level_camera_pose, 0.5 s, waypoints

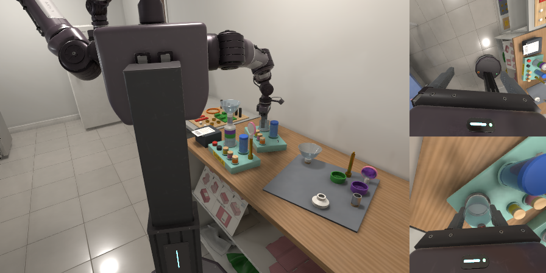R 319 583 1315, 0 100 0, -39 0 -92, 57. L -452 156 1166, 0 100 0, 99 0 12, 110. Base. Camera 662, -2 44 90, 100 5 0
R580646579500600500461500408057 L387539542500600500599500512110 B500500500

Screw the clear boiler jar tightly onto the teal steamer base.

R580646579500600500407500463053
